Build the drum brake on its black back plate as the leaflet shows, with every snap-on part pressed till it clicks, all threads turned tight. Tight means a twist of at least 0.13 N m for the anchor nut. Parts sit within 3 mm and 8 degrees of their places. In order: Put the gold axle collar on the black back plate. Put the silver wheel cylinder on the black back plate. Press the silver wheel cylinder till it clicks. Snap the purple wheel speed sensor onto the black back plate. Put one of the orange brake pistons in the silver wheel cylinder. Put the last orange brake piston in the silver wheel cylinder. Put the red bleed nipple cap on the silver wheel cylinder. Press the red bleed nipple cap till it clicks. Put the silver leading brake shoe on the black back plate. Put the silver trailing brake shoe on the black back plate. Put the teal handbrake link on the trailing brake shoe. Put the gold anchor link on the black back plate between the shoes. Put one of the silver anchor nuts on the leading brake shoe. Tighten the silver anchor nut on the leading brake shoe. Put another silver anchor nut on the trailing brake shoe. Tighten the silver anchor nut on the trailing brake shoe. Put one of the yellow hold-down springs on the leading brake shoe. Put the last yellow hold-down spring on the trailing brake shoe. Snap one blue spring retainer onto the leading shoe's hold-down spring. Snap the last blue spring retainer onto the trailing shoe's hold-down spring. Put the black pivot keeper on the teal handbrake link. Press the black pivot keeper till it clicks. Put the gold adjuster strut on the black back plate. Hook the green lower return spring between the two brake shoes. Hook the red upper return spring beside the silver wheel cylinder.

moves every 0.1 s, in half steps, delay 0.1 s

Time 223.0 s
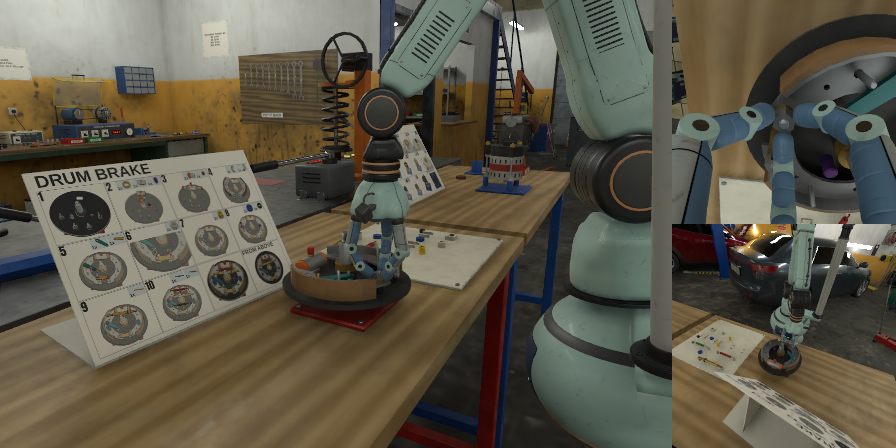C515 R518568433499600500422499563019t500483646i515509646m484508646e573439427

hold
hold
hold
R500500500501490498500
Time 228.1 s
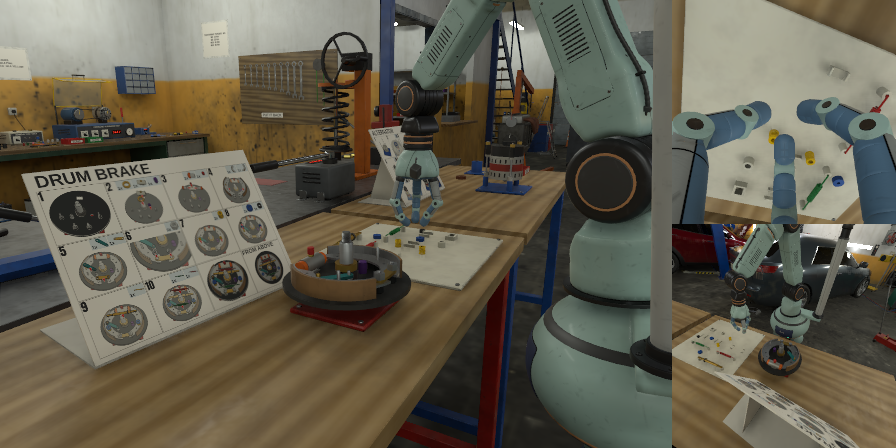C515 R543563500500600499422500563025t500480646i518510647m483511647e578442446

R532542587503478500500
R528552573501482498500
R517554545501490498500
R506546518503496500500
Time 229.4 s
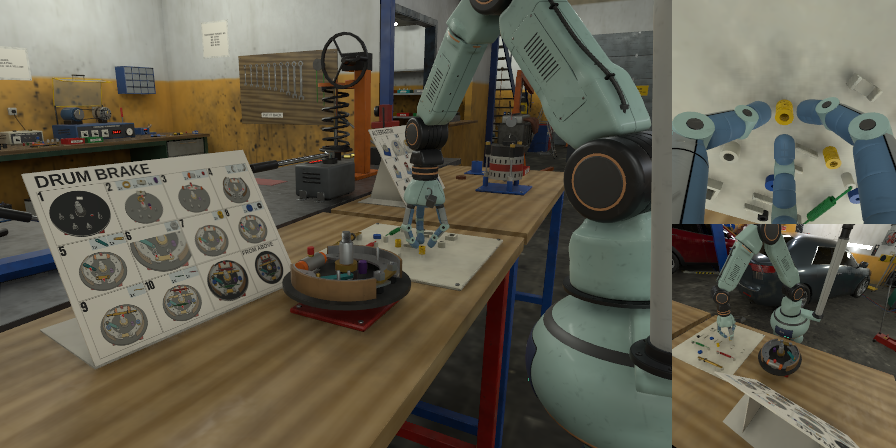C515 R549583519500600500413500550025t500480646i518510647m483511647e572455468

hold
hold
Rt500504501i495498500m504497500
hold
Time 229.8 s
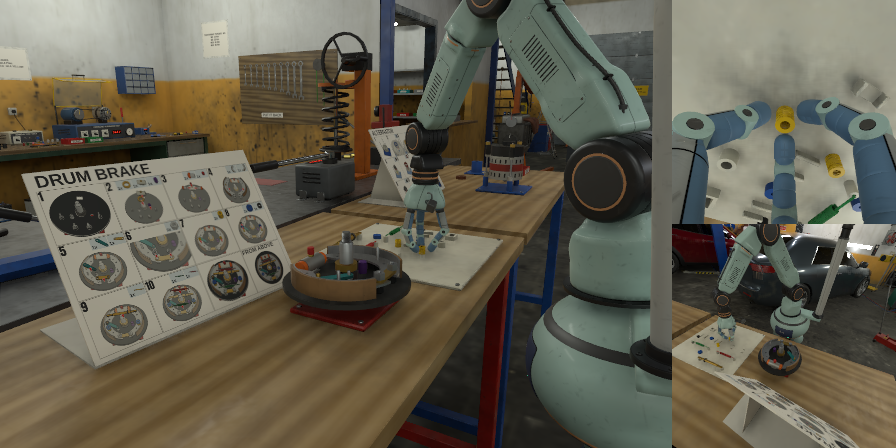C515 R550584519500600500413500550023t500480646i517510647m483510647e572455468

Rt500504501i495497500m505497500
Rt500506500i495497500m505497500
Rt500506500i495497500m505497500
Rt500506499i497498499m503498499
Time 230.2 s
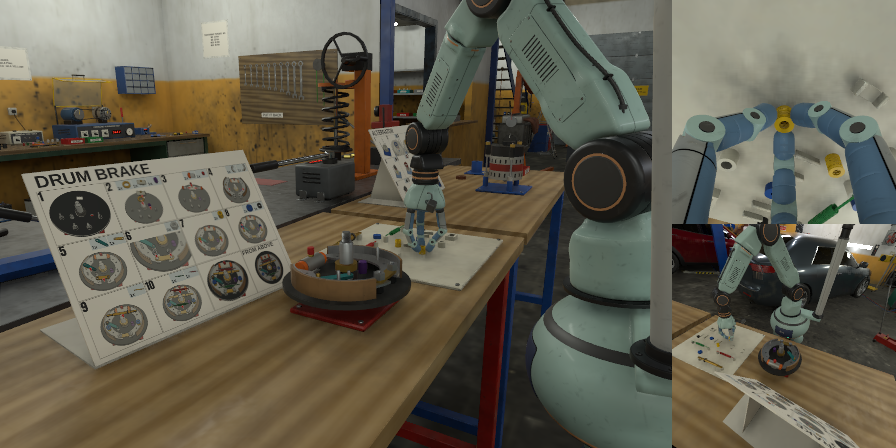C515 R550584519500600500413500550012t500486648i513507648m488507648e572455468

Rt500505497i493496496m507496496
Rt500509494i486492491m513492491
R500500500t500513492i482490488m518490488
R500492500m517491489
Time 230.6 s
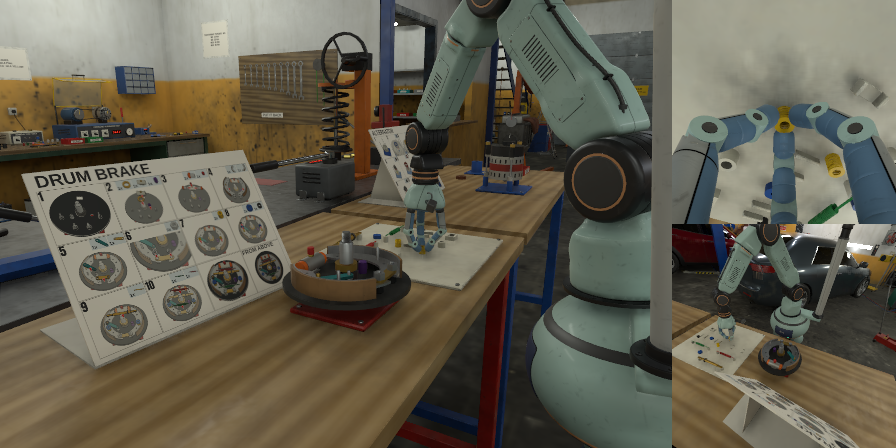C515 R550584519500600500413500550010t500487646i511506647m489506646e572455468

R500482500m516491490
R500474500i483491490
R500470500
R500480500
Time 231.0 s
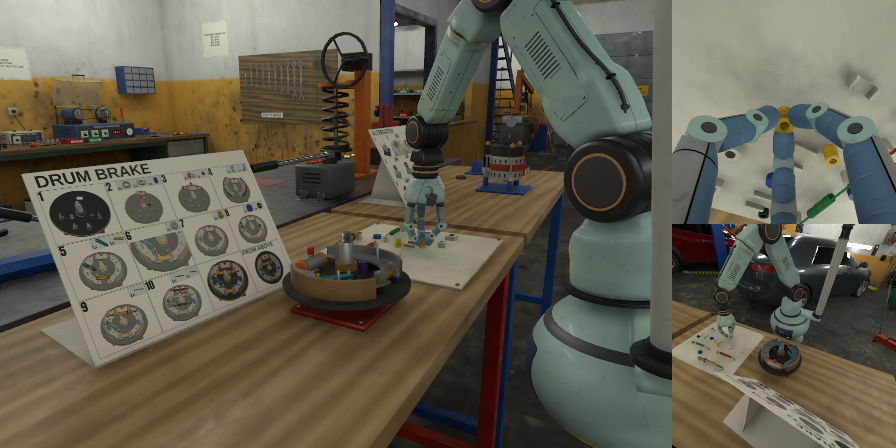C515 R549578519500600501413499550009t500487646i511506647m489506646e573452465

hold
hold
R495482493
R490462481
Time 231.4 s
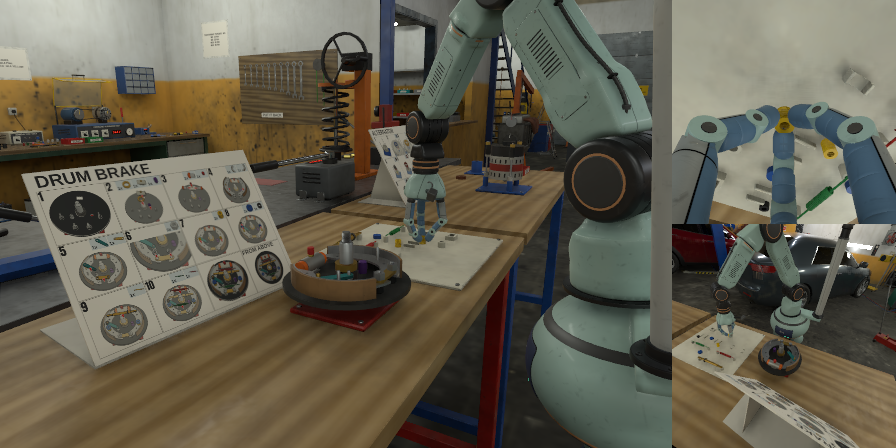C515 R549576519500600500413500550009t500487646i511506647m489506646e574451464

R478452458500496500500
R466452438498494499500
R459456424498494499500
R455460416500492500500
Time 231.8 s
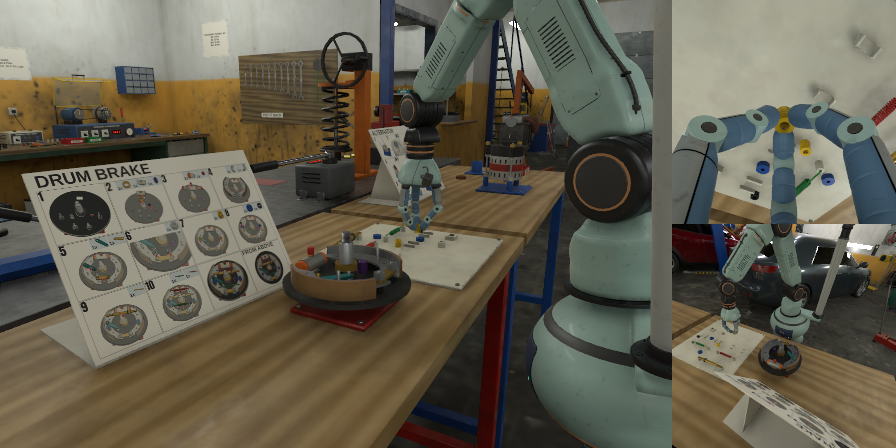C515 R543566506500600500411500546009t500487646i511506647m489506646e576445452

R454466415499492502500
R452468414497494500500
R452470411498492499500
R454474412500492500500
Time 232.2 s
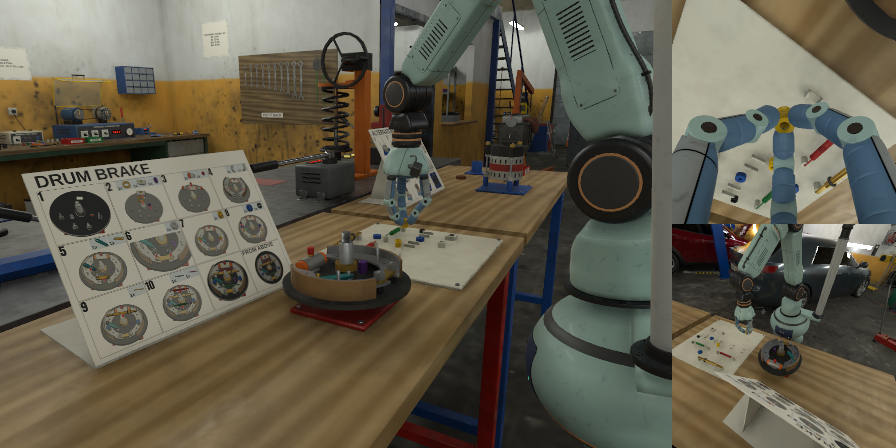C515 R532559487501600501409500541009t500487646i511506647m489506646e578440439

R454478412499492502500
R452482414497492500500i483492490m517492490
R453494416497494500500
R457510423499494502500
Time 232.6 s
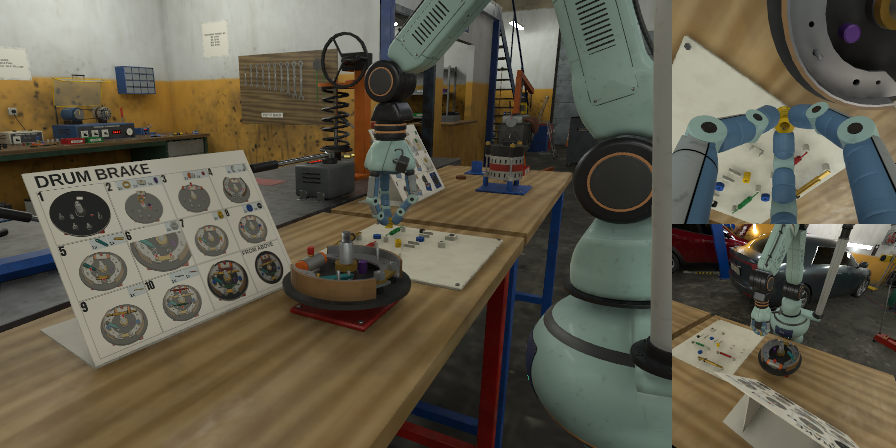C515 R523555467501600501407500536009t500487646i511506647m489507646e580438432

R474526453
R490534481497498500500
R498524496
R498508499499500502500
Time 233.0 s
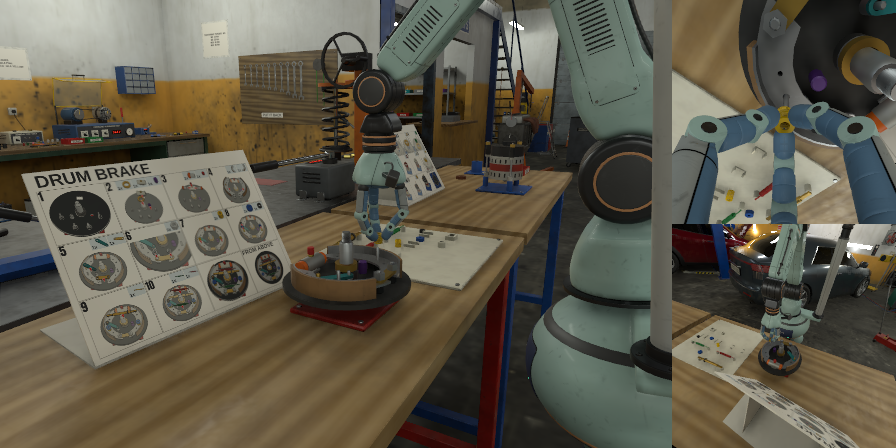C515 R519561461501600500406501534009t500487646i511506647m489507646e576439433

R500500500
hold
hold
R500502500
R498506499
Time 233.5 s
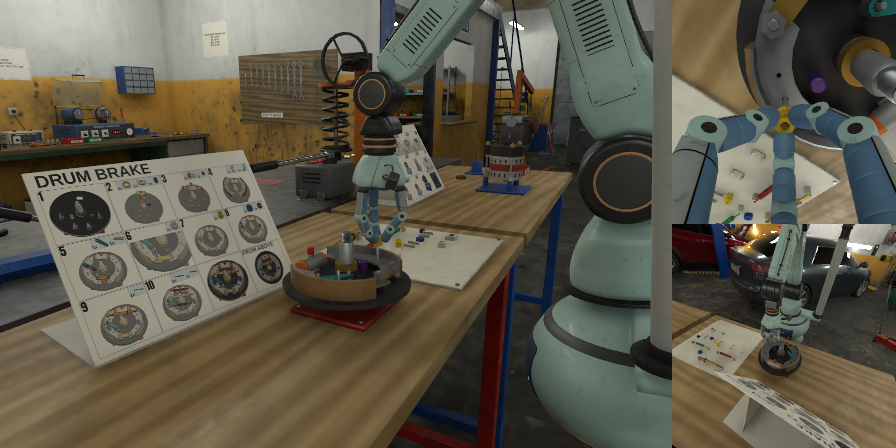C515 R519561461500600500406500534009t500487646i511506647m489507646e576439433

R498512499
R500518500
R500522500
R500522500
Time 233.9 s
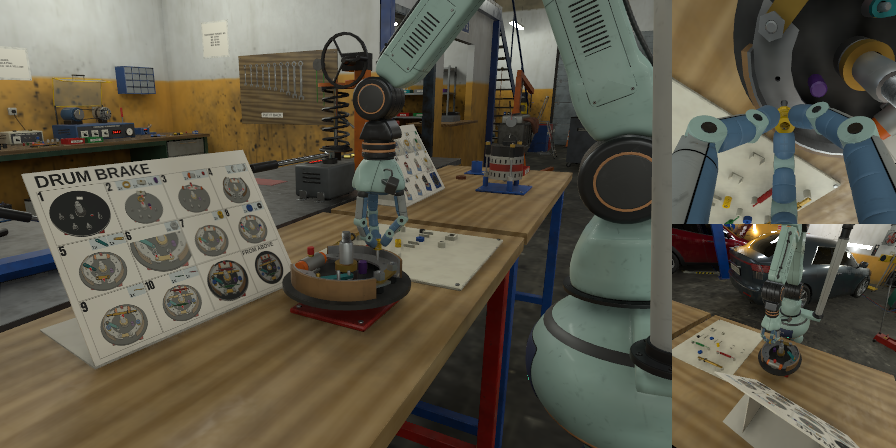C515 R519564461500600500406500534009t500487646i511506647m489507646e574440434

R500520500
R500518500
R500512500
hold
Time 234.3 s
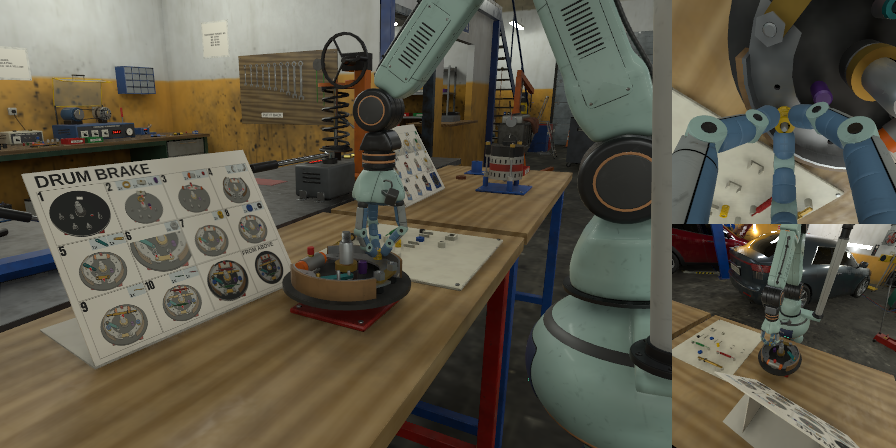C515 R519568461500600500406500534009t500487646i511506647m489507646e571441435

hold
R500500500t500506497i491496495m509496495
Rt500499500i499500500m500499500
R500498500t500498500i502501500m498501500
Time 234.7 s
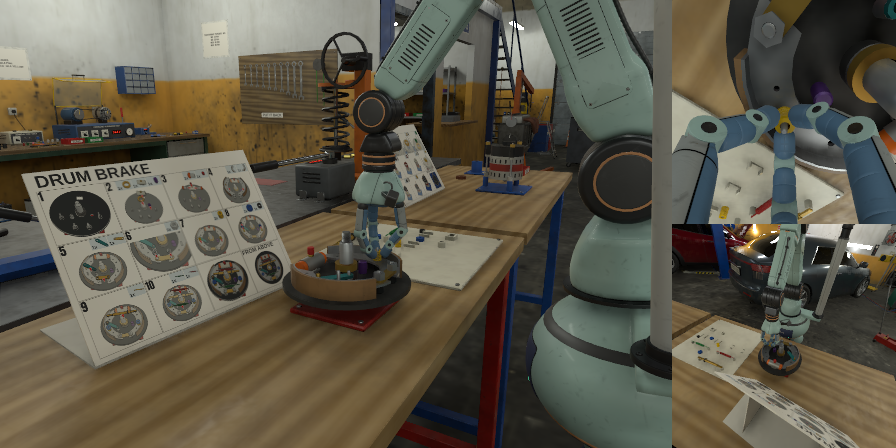C515 R519568461500600500406500534010t500487646i512506647m489507646e571441435

Rt500496500i503502500m496502500
R500498500t500495500i504503500m495503500
Rt500494500i504503499m495502500
R502496501t500493501i502502500m495502501
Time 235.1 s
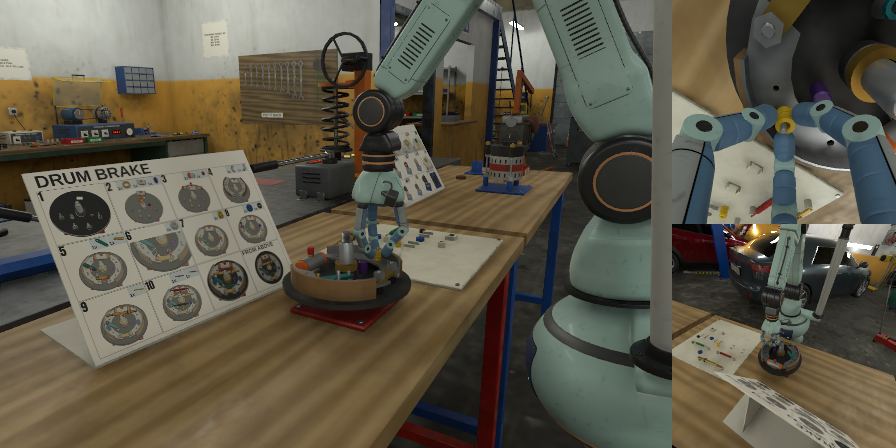C515 R519568461500600500406500534017t500484646i515509647m486509646e571441435

R503492503
R503480505t500494502m496501501
R504466517500502500500t500493502i501500500m495501501
R511464546500506500500t500497501m499500500
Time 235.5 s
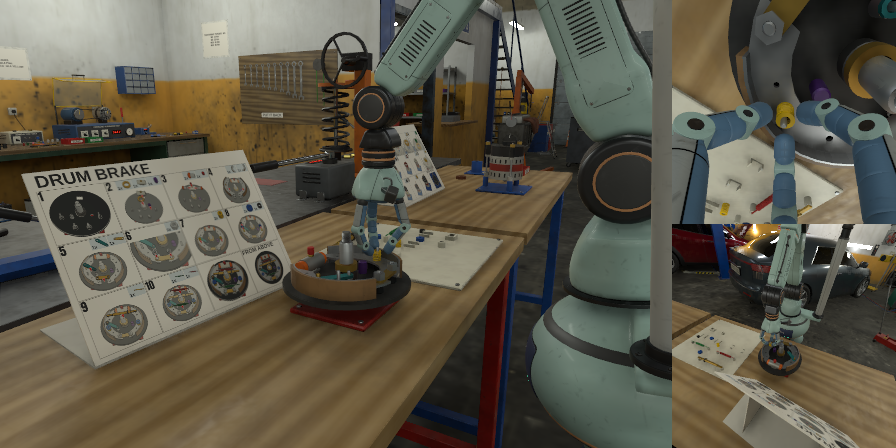C515 R519564461500600500406500534026t500478647i517510647m482510647e574440434

R520472573500510500500t500502500m501500500
R522486589500512500500
R523496597501514498500
R526504600501514498500
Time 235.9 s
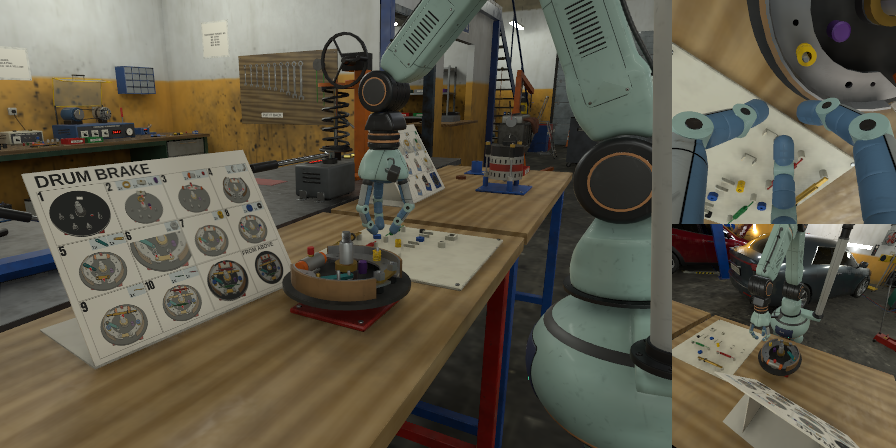C515 R523559478500600500409500542026t500479647i518510647m482511647e575441439

R526508597500512500500
R524512596501512498500
R523514597503514500500
R524516596503514500500
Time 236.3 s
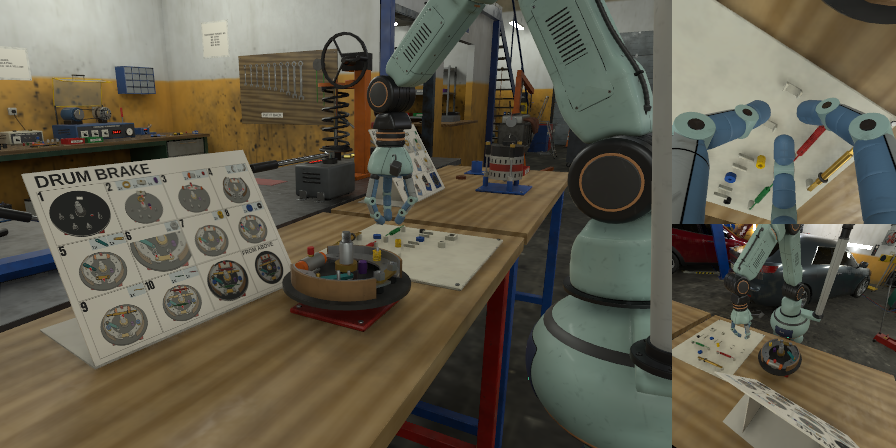C515 R528561500500600499414501551025t500479647i518510647m482511647e572445450

R524520596501514498500
R523524594501514498500
R523528592502512501500
R522538583502510501500
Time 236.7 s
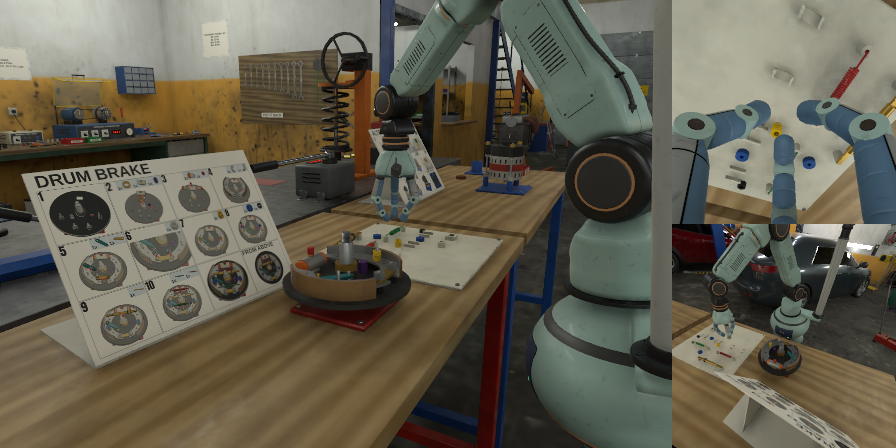C515 R533566521500600499420501559025t500479647i518510647m482511647e570453464

R519548571503510500500
R510548542
R503540515
R500520500
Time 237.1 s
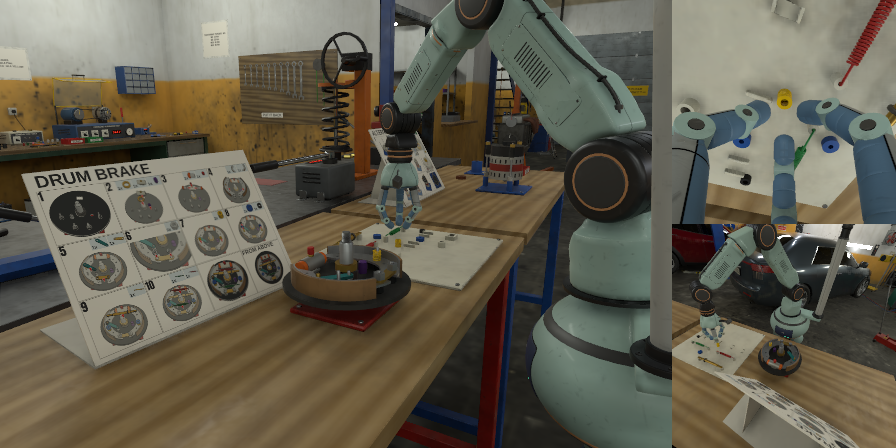C515 R536575534500600500423500564025t500479647i518510647m482511647e568460473

R500506497
R500500500
hold
R500502500
R500514500
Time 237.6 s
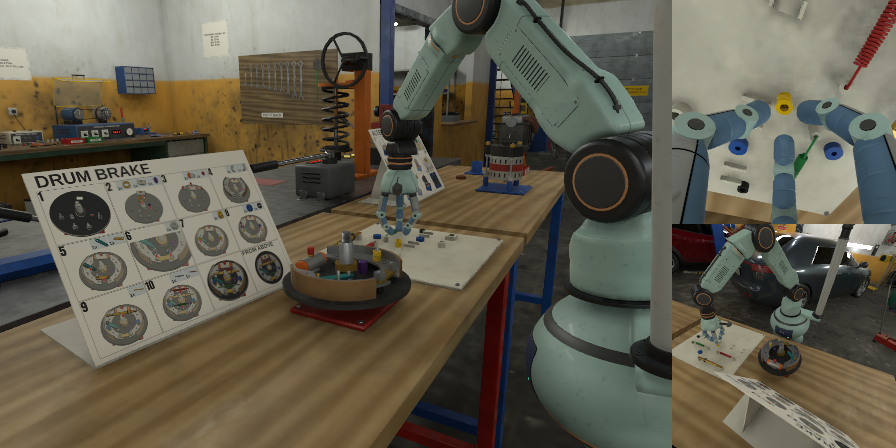C515 R537577534500600500423500564025t500479647i518510647m482511647e568461473

R500528500
R500530500
R500526500
R500514497
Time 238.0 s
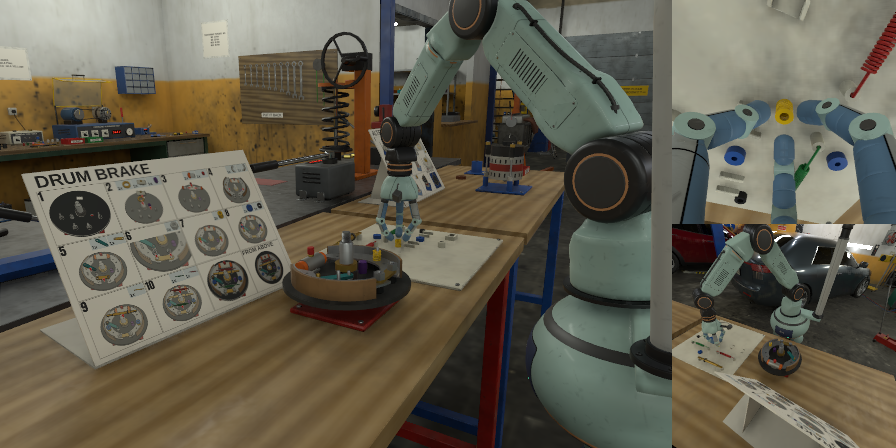C515 R537582534500600500423500564025t500479647i518510647m482511647e566463476

hold
R500500500
Rt500506500i495498500m505497500
hold
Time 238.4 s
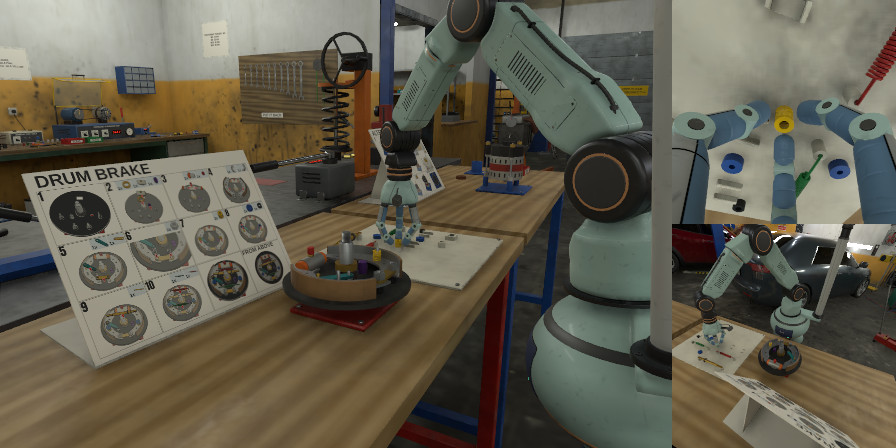C515 R537584533500600500423500564024t500480647i517510647m483510647e566464476

Rt500506500i495497500m505497500
Rt500506500i495497500m505497500
Rt500506500i495497500m505497500
Rt500502499i498499499m502499499
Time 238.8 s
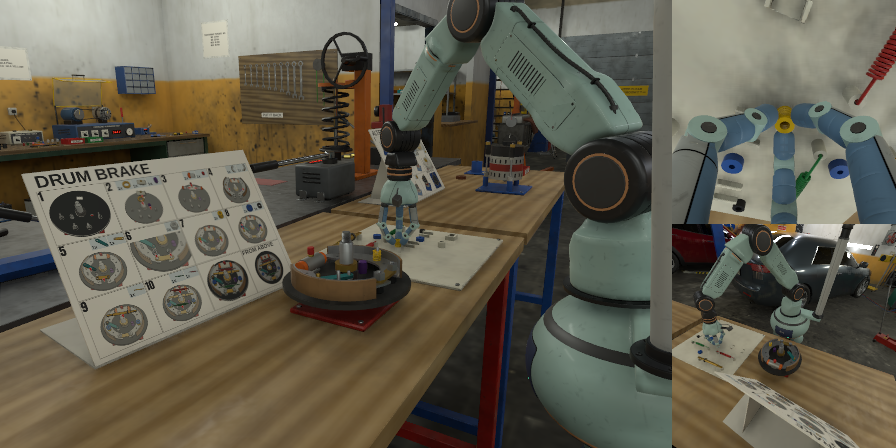C515 R537584533500600500423500564012t500487648i512507648m487507648e566464476

Rt500506496i492495495m508495495
Rt500511493i486492490m514492490
R500500500t500513492i483490489m517490488
R500492500i484491490m517490489
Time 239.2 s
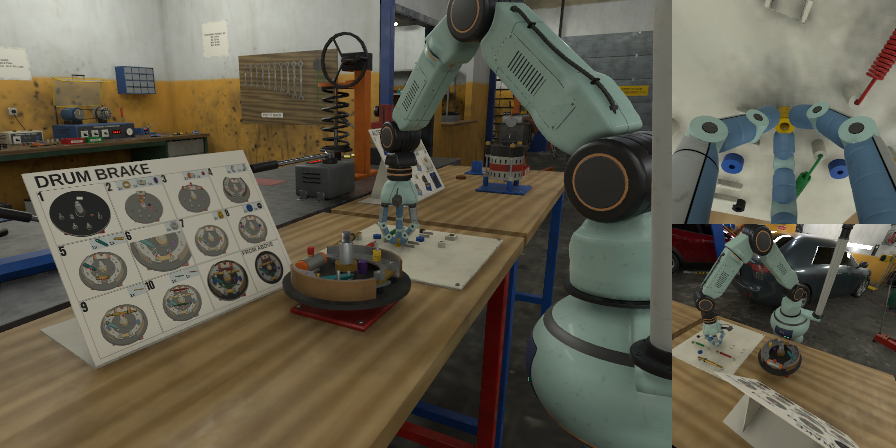C515 R537584533500600500423500564009t500488646i511506646m488507646e566464476

R500482500t500512494i485492491
R500472500m516490490
R500470500
R500480500
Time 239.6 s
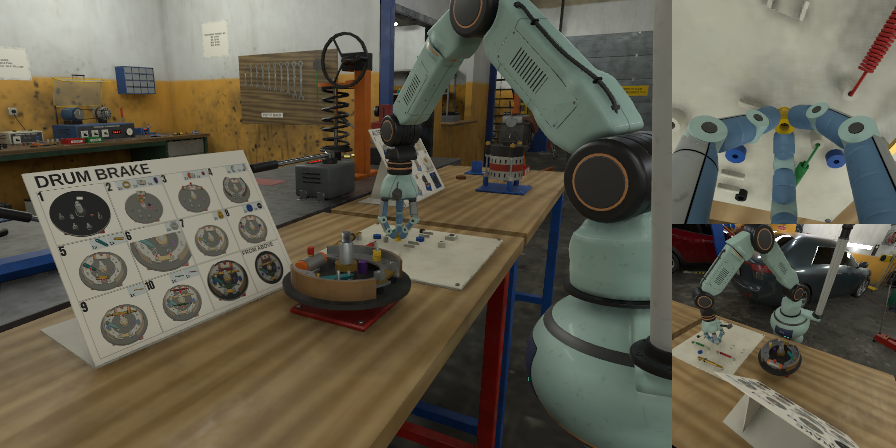C515 R537578533500600500423500564009t500488646i511506646m488507646e567461474

hold
hold
hold
R498478496
R494456485
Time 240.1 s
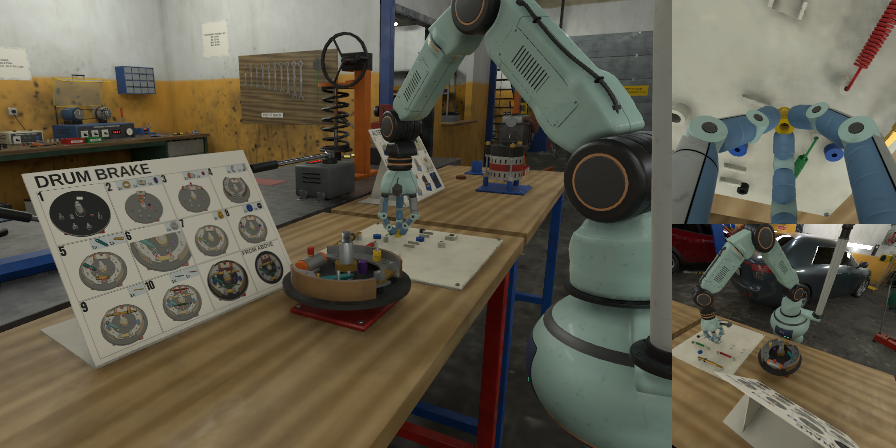C515 R537577533500600500423500564009t500488646i511506646m488507646e568460473

R486442460i484493491m517490490
R477438437
R471444422
R468454411
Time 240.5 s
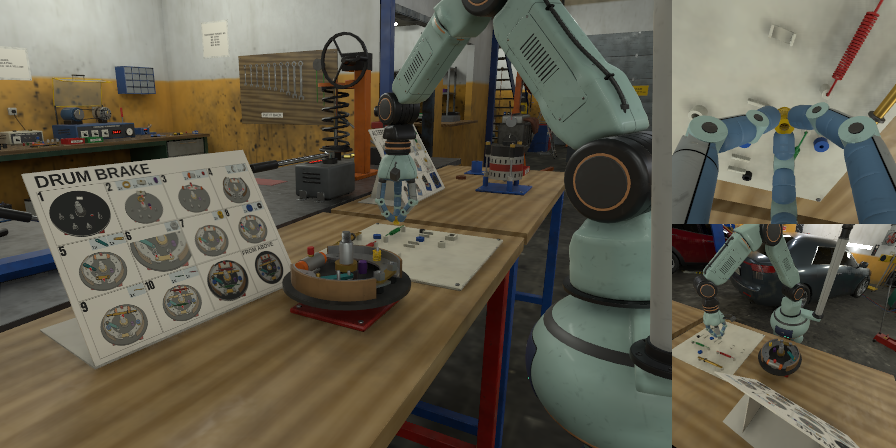C515 R533564523500600501423499564009t500488646i511506646m488507646e570451461

R466462404
R467468402
R465472401
R464474400
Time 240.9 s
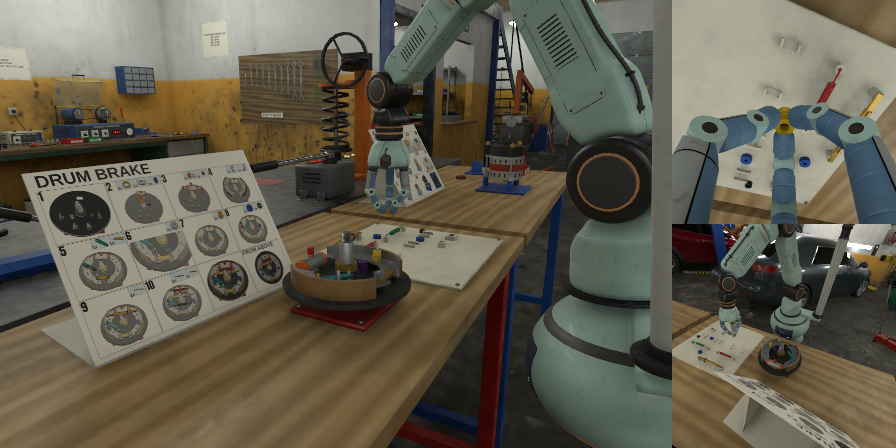C515 R526556502500600501423499564009t500488646i511506646m488507646e573444446

R462476401
R465478401
R465478401
R462478401
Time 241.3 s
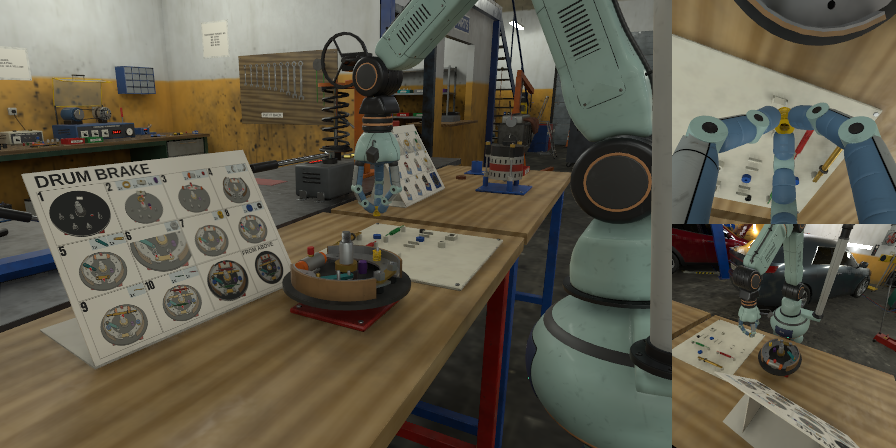C515 R518551480500600501423500564009t500488646i511506646m488507646e576440436

R462480398
R464482400
R464486400i484494491
R462492398
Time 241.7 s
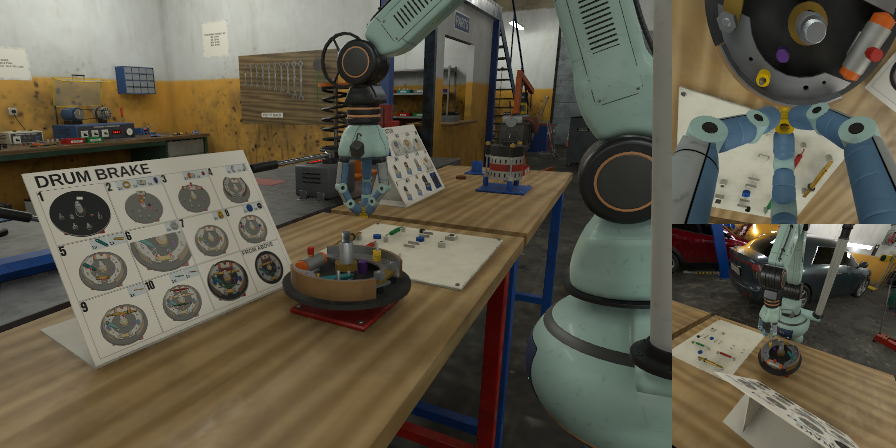C515 R511547457500600501423500564009t500488646i511506646m488507646e579438430

R464502400
R464516402497502500500
R470540418
R476560436
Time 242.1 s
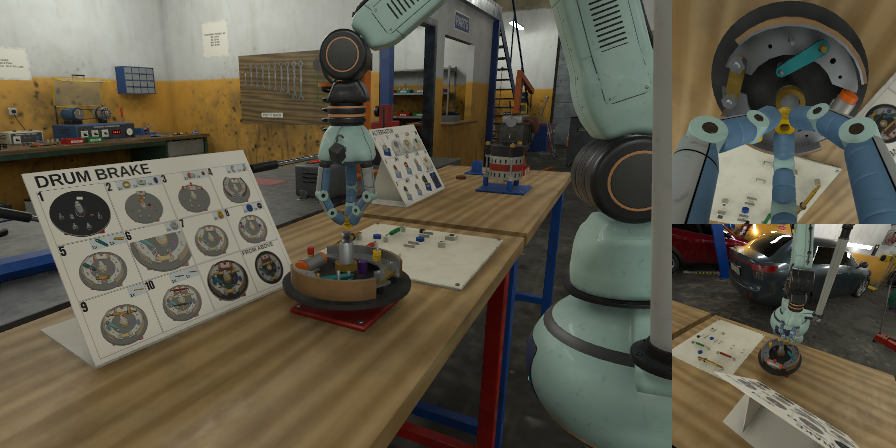C515 R503549436501600501423500564009t500488646i510507646m488507647e574439427

R485562464
R496550489
R501528498
hold
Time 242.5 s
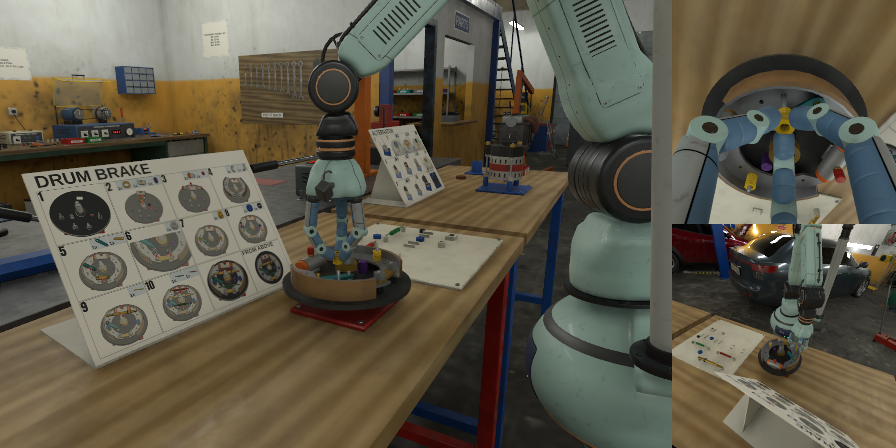C515 R501560429501600500424501564009t500488646i510507646m488507647e566442426

hold
hold
R500502500504500501500
R500506500508500499500
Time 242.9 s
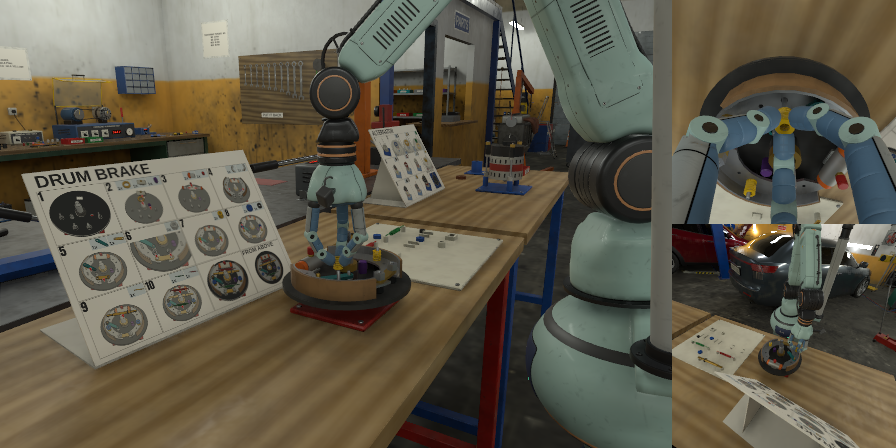C515 R501561429500600500424500564009t500488646i510507646m488507647e566442426

R498512499
R500518500
R502522501
R500522500
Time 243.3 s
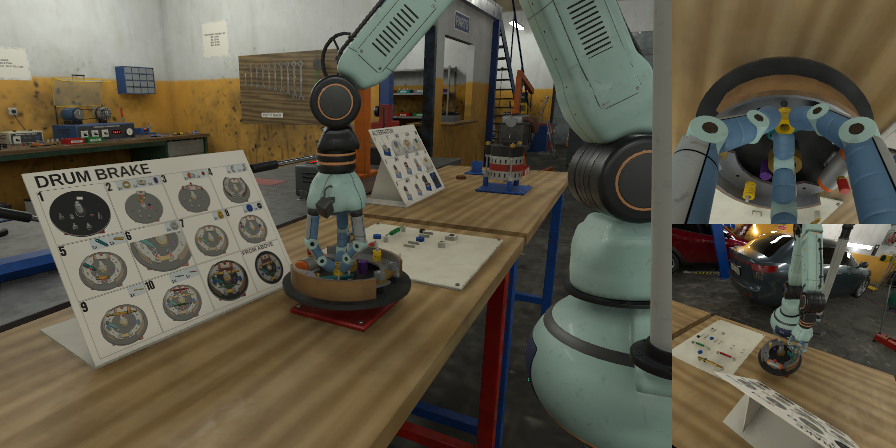C515 R501564429501600504424498564009t500488646i510507646m488507647e564443426

R500520500
R500520500
R500512500t499511495m518490489
Rt499511494i486493492
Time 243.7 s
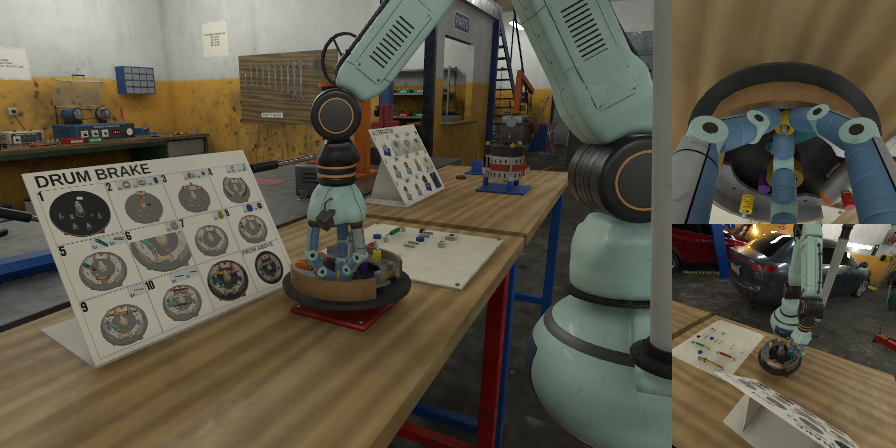C515 R501568429501600504424498564009t500489646i510508645m487507647e562444426

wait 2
Rt500505498i493496497m510495495
Rt500500501i499500500m501500500
R498500499t500498500i502501500m498501500
R498498499t500496500i504502500m497502500
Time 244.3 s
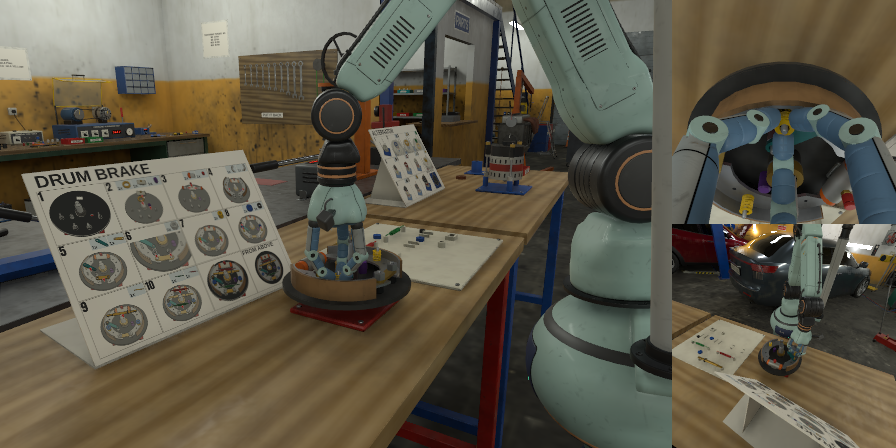C515 R501568429501600504424498564011t500488647i510508646m486507647e562444426

Rt500495500i504502500m496502500
R500498497t500495500i504502500m497502500
R500496497
R500492497t500495501i504502501
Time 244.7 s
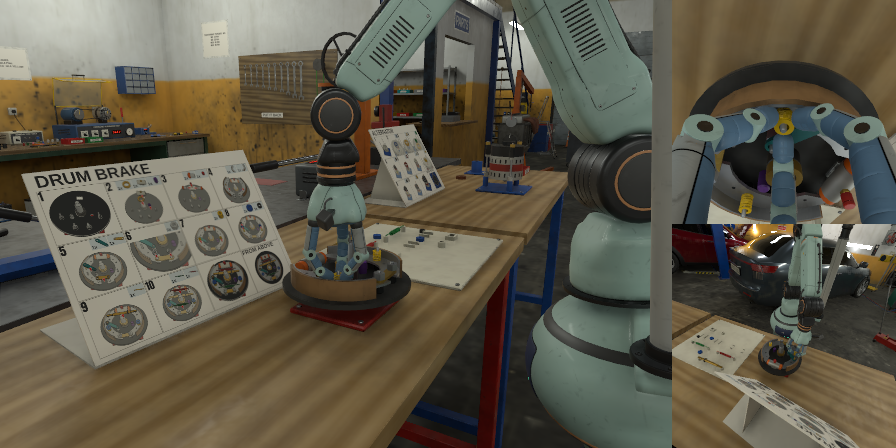C515 R501568429501600504423498564017t500486645i512510645m483509647e562444426

R500476497t500494502
R500458497i501500501
R501440498
R500428500t500500499i501499501m501500500
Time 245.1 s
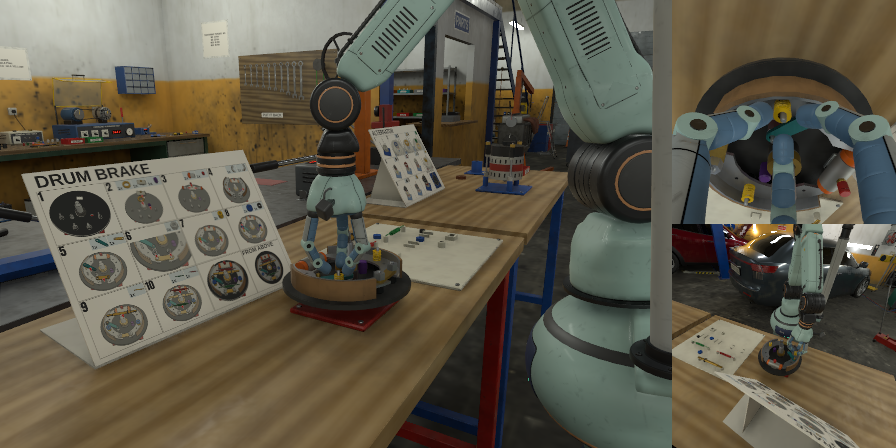C515 R501561429501600504424498564023t500480647i515511646m482510647e567441426

R500440500t500501500i501499500
R500458500
R500478500
Ri501500500
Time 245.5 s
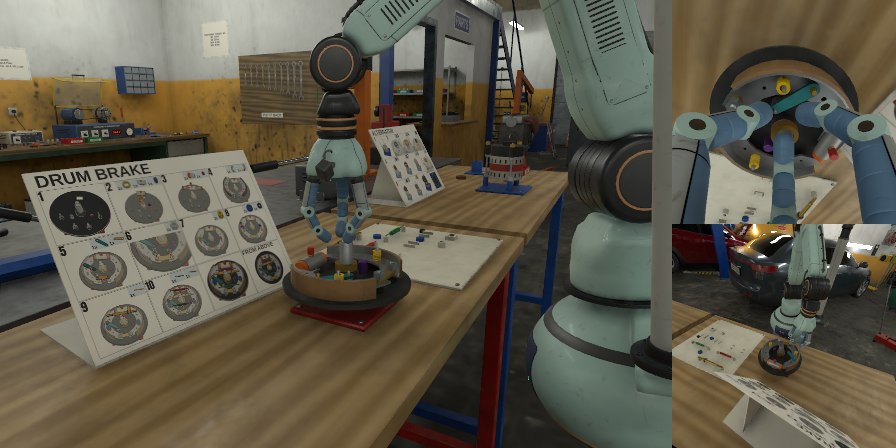C515 R501549429501600504423498564022t500481647i516510646m483510647e573439425

Rt500499500
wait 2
Rt500491503i508504503m492505502
Rt500471506i525514506m475515505
Rt500454504i543524504m457525503
